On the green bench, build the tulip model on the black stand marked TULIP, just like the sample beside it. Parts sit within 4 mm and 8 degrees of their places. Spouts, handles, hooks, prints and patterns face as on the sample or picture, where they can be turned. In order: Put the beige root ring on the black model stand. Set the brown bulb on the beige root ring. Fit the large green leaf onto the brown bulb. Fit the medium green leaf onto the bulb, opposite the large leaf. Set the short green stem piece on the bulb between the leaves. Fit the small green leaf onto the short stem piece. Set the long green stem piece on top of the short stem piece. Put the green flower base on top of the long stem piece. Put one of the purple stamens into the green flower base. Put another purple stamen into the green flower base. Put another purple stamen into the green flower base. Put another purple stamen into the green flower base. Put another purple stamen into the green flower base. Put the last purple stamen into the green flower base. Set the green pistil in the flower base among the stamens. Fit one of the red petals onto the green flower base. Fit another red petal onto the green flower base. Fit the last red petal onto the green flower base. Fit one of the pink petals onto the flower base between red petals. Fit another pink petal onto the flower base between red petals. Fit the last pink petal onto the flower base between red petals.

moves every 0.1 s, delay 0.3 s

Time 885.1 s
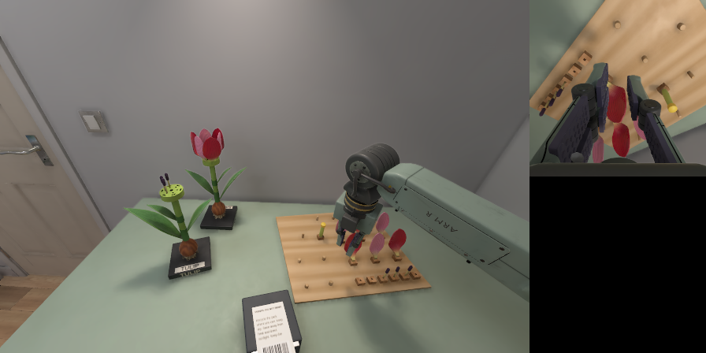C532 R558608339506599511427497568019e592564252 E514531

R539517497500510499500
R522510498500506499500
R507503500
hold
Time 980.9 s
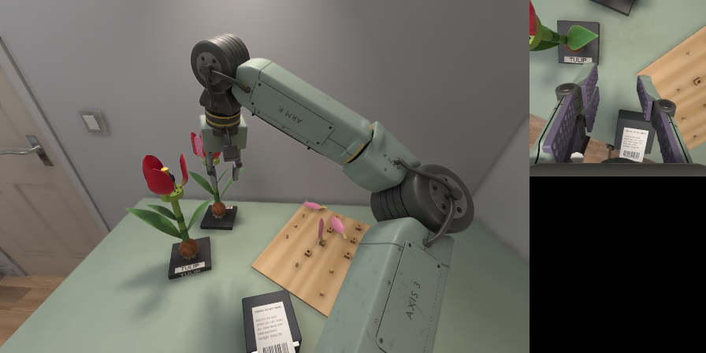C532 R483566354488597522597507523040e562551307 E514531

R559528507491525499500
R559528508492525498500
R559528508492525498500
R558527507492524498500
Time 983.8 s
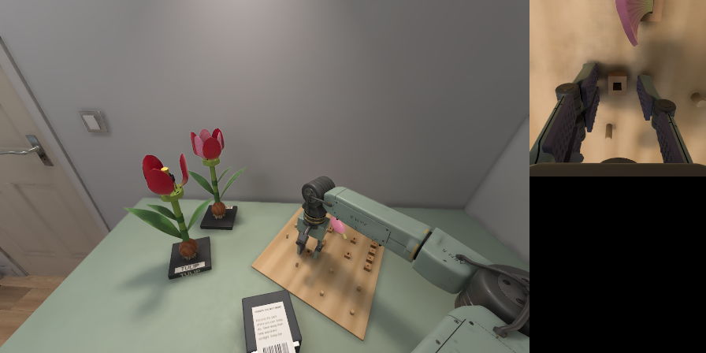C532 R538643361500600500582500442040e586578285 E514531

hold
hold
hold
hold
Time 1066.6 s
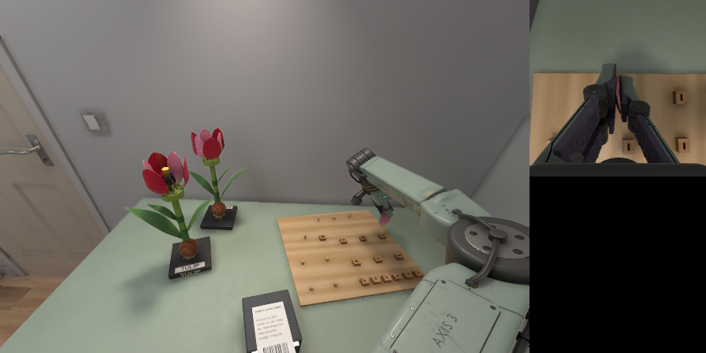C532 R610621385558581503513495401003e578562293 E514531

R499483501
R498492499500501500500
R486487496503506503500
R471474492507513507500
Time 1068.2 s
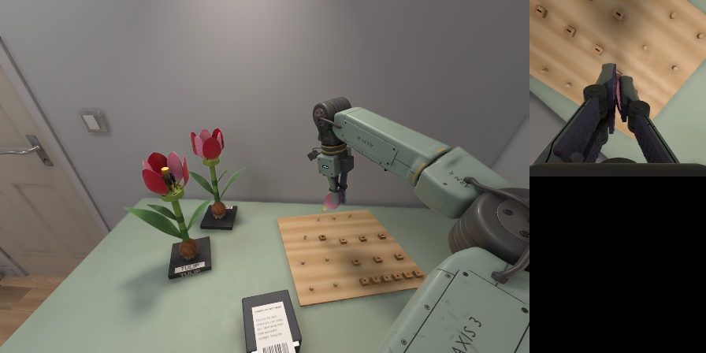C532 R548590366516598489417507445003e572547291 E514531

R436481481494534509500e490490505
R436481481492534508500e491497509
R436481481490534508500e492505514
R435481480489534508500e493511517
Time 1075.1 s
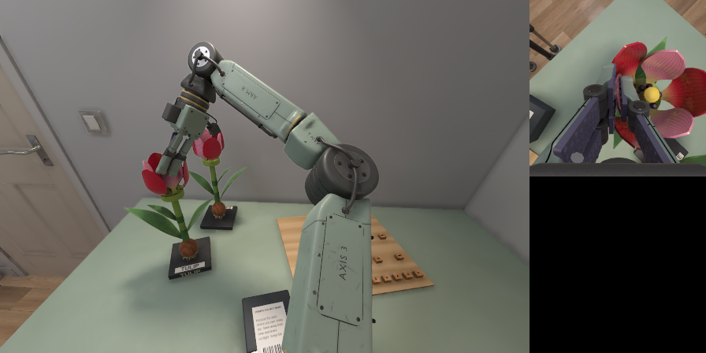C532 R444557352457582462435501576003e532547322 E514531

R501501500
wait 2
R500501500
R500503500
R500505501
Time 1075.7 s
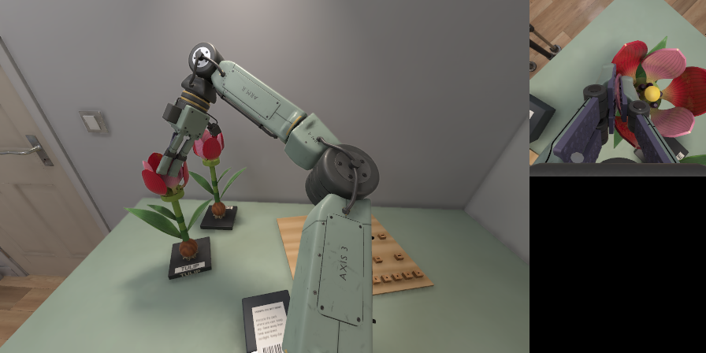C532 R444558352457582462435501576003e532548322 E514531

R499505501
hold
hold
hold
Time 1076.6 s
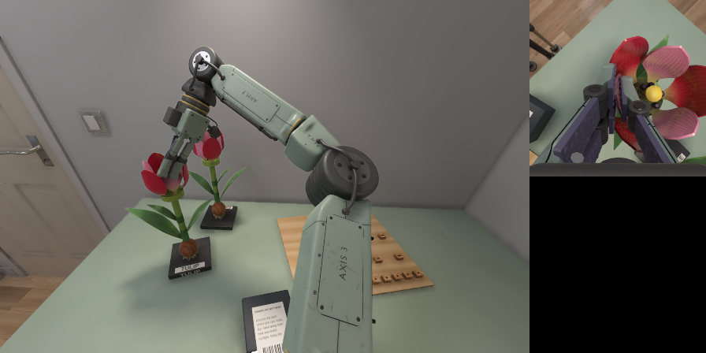C532 R444560352457582461435501576003e533548323 E514531

R496507502
hold
R497505503
hold
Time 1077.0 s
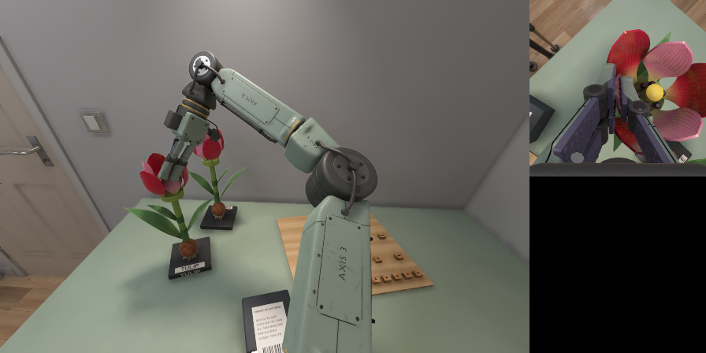C532 R444561352457582461435502576003e533549323 E514531

hold
R497506502
R496506503
hold
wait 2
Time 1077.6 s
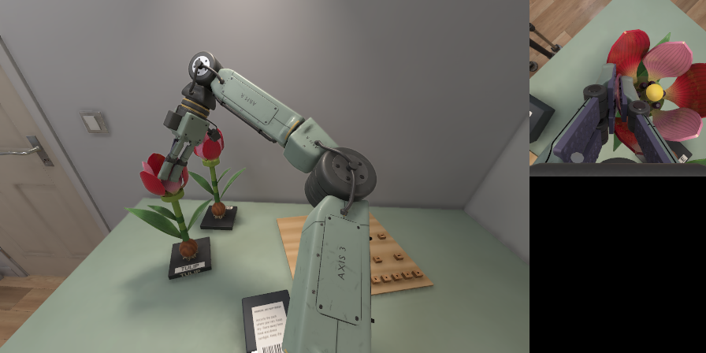C532 R444561352457582461435502576003e532549324 E514531

R499504501
R501501499501500501510
R501501499501500501506
hold
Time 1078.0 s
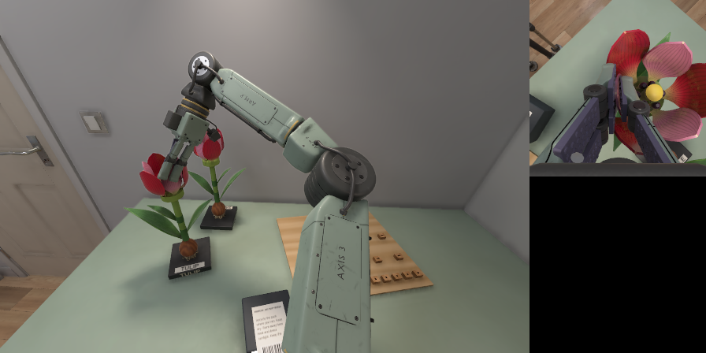C532 R443561352458582461435502576003e532549324 E514531

hold
hold
hold
R505489506
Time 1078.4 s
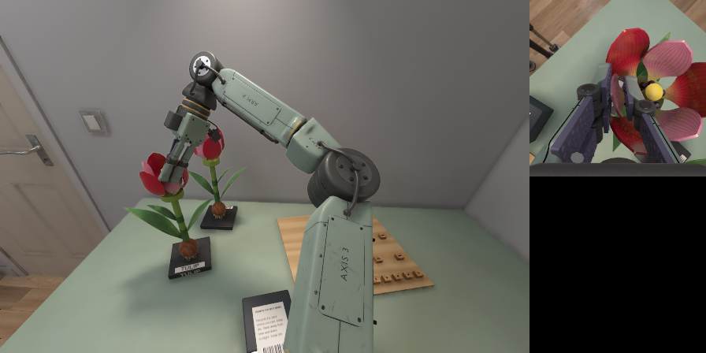C532 R444561352457582462435501576012e534549323 E514531

R511477512
R514471514
R513472514
R513473514
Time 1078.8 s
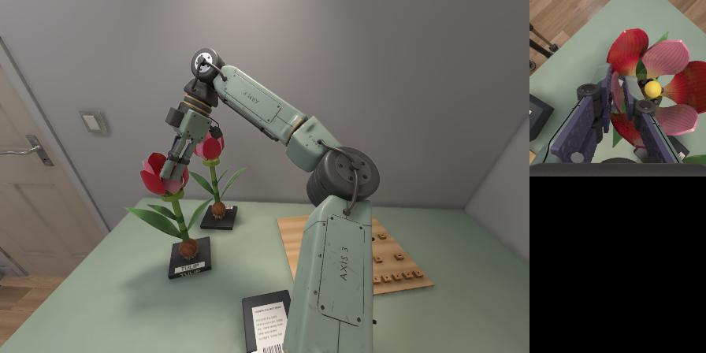C532 R446558354457582462435501576012e533549323 E514531

R514478512500500500540
R523495506500500500540
R534512501500500500540
R546523499500500500540
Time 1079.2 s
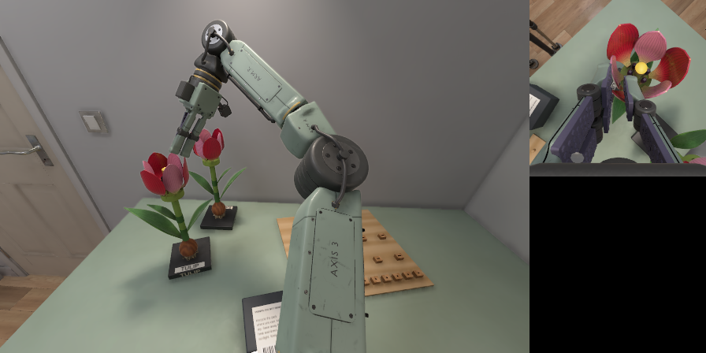C532 R452546360456581462435501576012e527543322 E514531

R551525499500500500540
R546523499500500499533
R536518499
R519510499
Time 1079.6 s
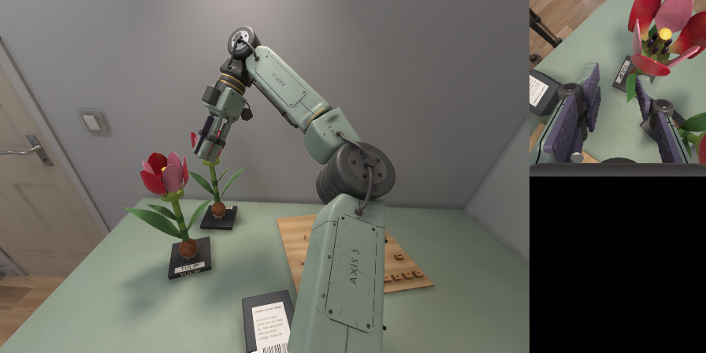C532 R467552360456582462435501576041e536545320 E514531

hold
hold
hold
R498484499507493507460
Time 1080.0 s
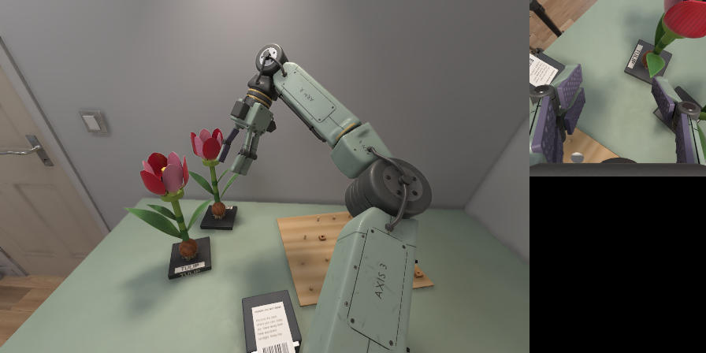C532 R480558360457582462435501576069e549550316 E514531

R496470499515485513460
R493470498520478515460
R491480497522474514460
R490488497523471513500e497510505
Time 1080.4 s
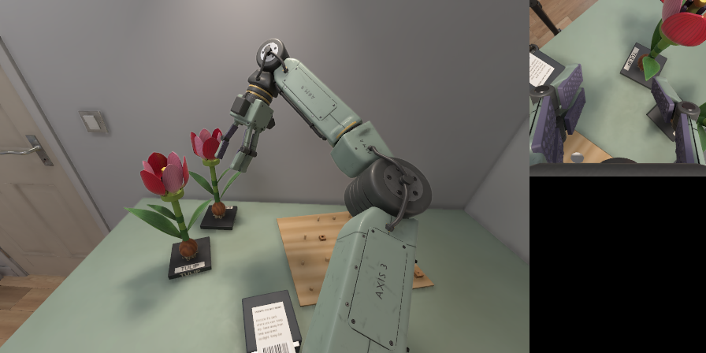C532 R479554360454581465430491571068e549550316 E514531

R491492497523471512500
R490495497522470511500e498503502
R490497496522470510500e499499501
R490498496523469509500e498503502
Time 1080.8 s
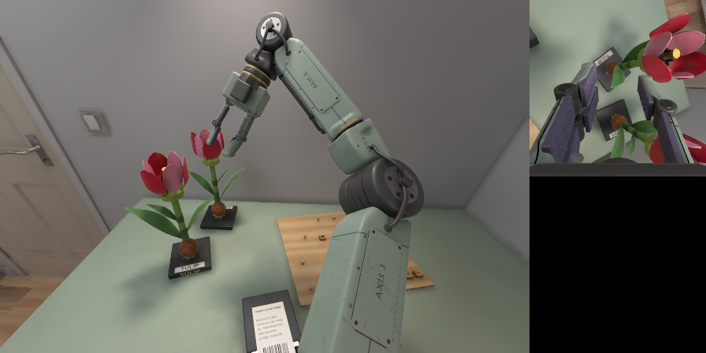C532 R475545359450582473415458531037e547551317 E514531

R490499496523468508500e500500499
R490500497523469508500e499500501
R490500496523469507500e498503503
R490500496522469507500e499500501
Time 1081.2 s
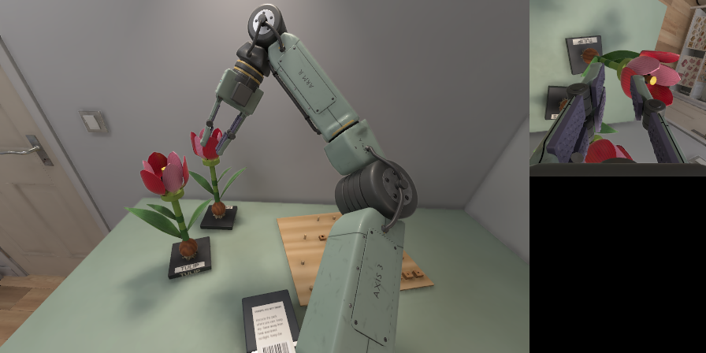C532 R471544357449583478420445476026e546552318 E514531

R490500496522468506500e498500501
R490500496523467506500e497501502
R490500496522468505500e498499500
R490501497522468505500e497501502
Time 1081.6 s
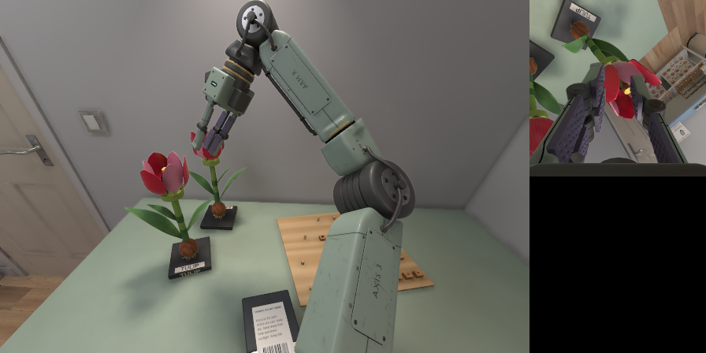C532 R467544355450585483449455427026e546552318 E514531

R490500496522467505500e496504504
R490500496522467504500e498499501
R490500496522467503500e497499501
R490500496522468503500e495504504
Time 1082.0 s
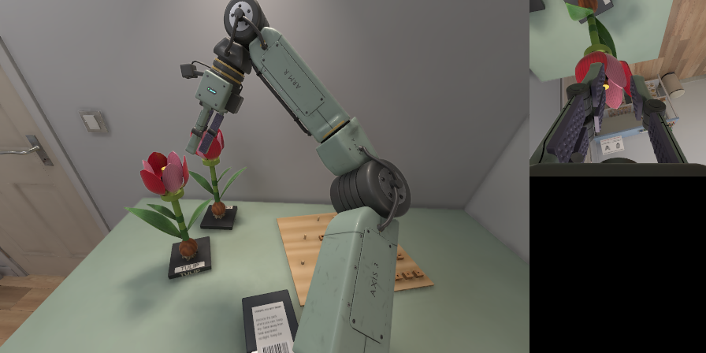C532 R462544354450586488500486401026e544553320 E514531

R490500497522467503500e497499501
R490500497522467502500e497498500
R490499496522467502500e494502504
R490500496522467501500e494503504
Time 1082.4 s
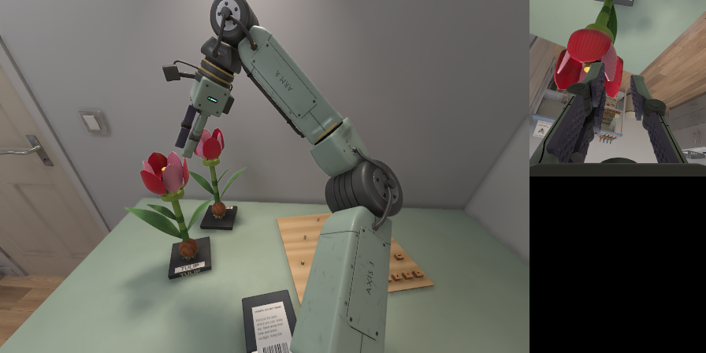C532 R458544352451587492547519414026e543552320 E514531

R490501496521467501500e498497500
R490500496521467500500e496498501
R490499496521467500500
R490500497522466499500e493502504
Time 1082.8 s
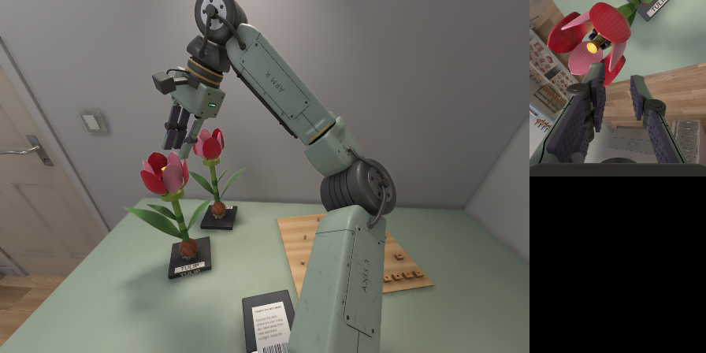C532 R453544350452588497579542455026e541552321 E514531

R490501497521467499500e498496499
R490500496521467499500e496497500
R490501496521466498500
R491502496521467497500
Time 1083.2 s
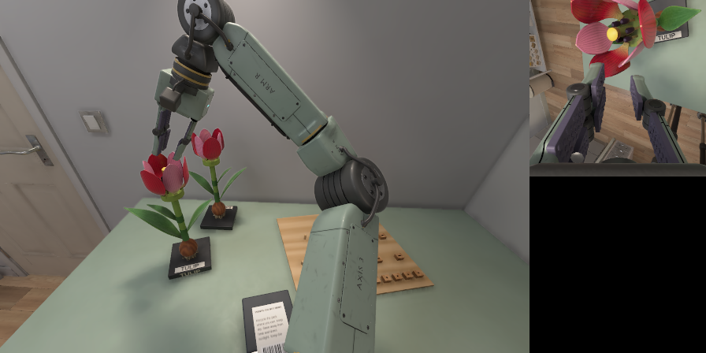C532 R450544349453588502588547505026e538553322 E514531

R490503496521467497500
R491504496521467497500
R491506497520467496500
R493511498518470496500
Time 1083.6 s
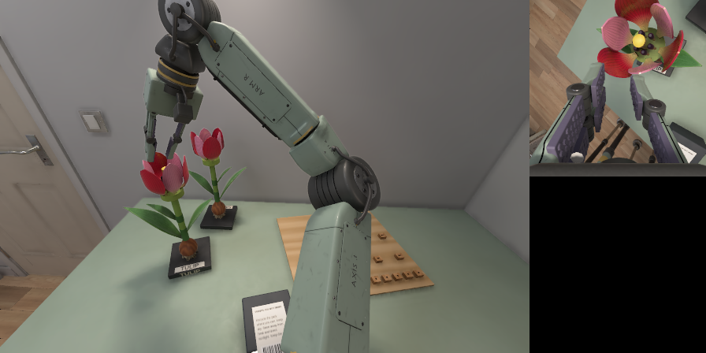C532 R445544347454589507573534559026e536553324 E514531

R494515498515475497500
R497511499509485498500
hold
R500500500501500500500
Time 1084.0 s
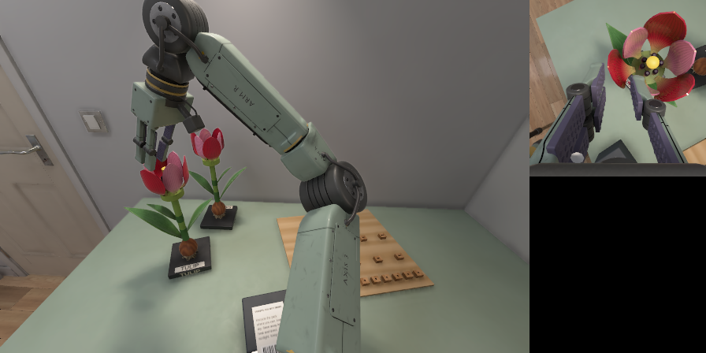C532 R442548346455588511538509592026e532557326 E514531

hold
hold
R496509502499499500500
R491518503
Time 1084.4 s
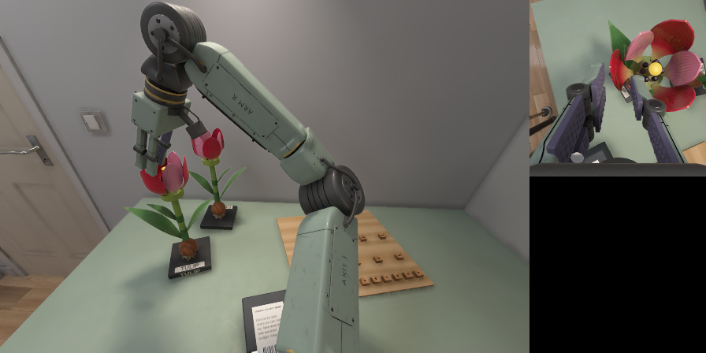C532 R441550346455588512530503595026e532559327 E514531

R488521504500499501500
R489520503
R492516503500499500500
R494512502
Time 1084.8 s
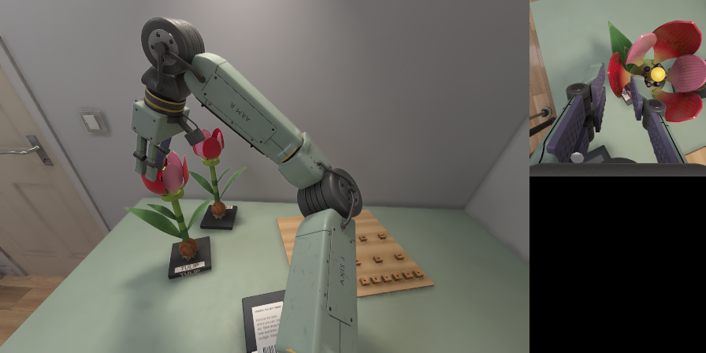C532 R439555347454588511529503595026e532561328 E514531

R497507501
R499502500
hold
R500499500500500500474
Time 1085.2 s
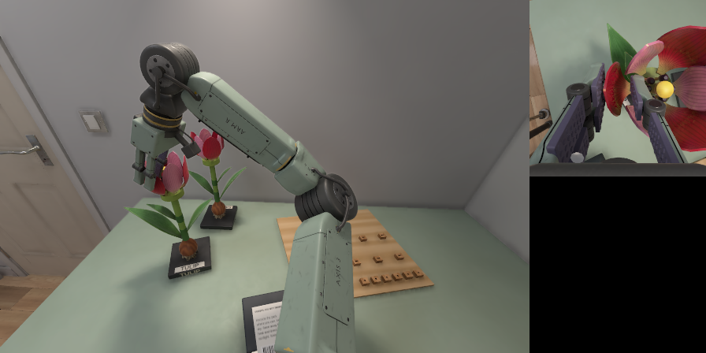C532 R435561348454588511528503596026e531565329 E514531

R500500501
R500500501
hold
hold
hold
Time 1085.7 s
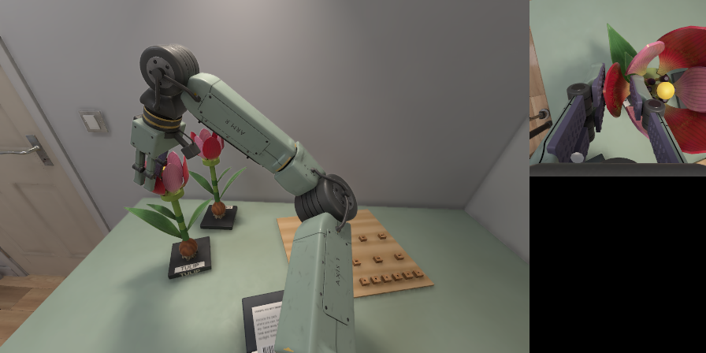C532 R435561348454588511528503596023e531566329 E514531

hold
hold
hold
hold
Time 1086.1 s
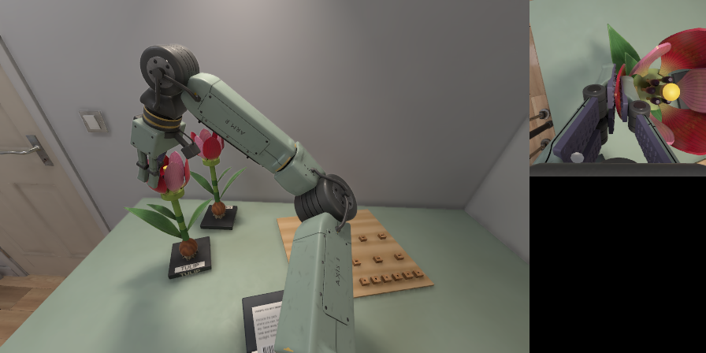C532 R435561348454588510528504596003e531566329 E514531

hold
hold
R500501500
R500502501
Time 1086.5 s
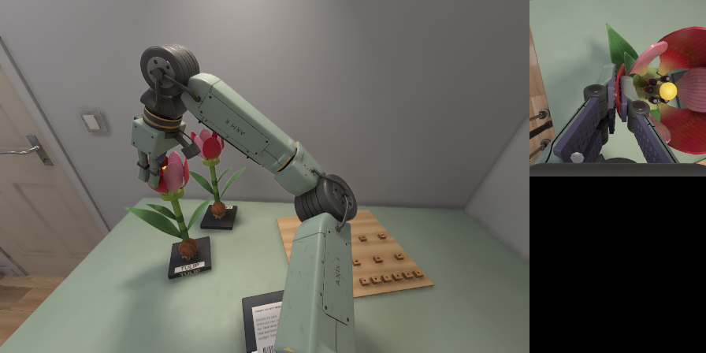C532 R435561348454588511528503596003e531566329 E514531

R500503502
R500504503
hold
hold
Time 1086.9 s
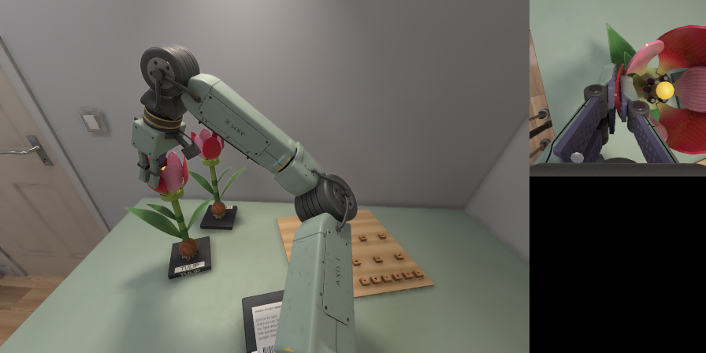C532 R435562348454588511528503596002e531566329 E514531

R500502501
R500500500501500500514
hold
hold
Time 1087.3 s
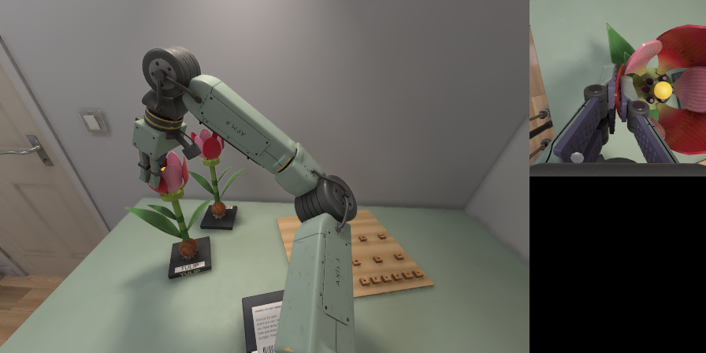C532 R435562349454588510528504596002e531566330 E514531

hold
hold
hold
R507487498
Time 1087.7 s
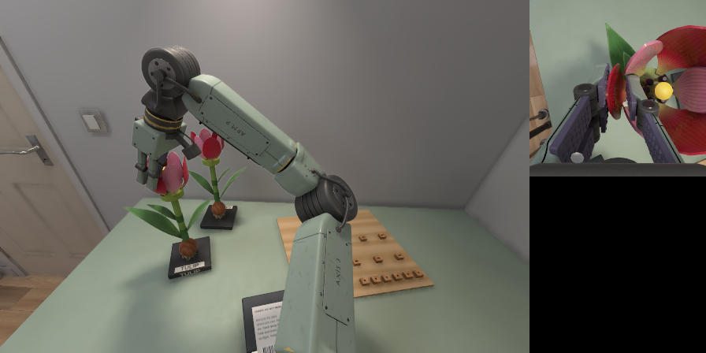C532 R435562348454588511528503596020e531566329 E514531

R514473496
R517467495
R517468496500501501500
R519470496502501504500
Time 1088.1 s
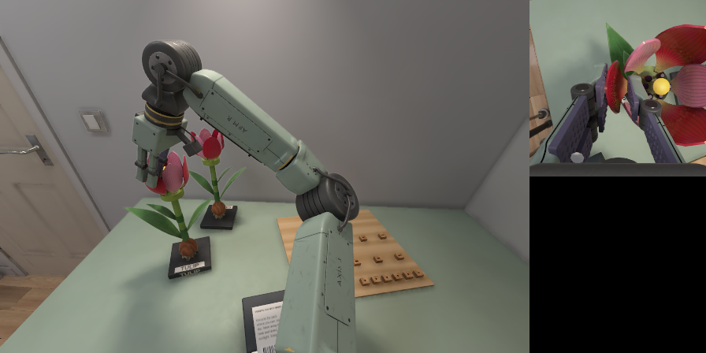C532 R438556348454588511528503596020e532563328 E514531

R525474494503502506540
R538484491499507505500e537497483
R551494489494512504500e548501477
R559499487492514503500e548507475
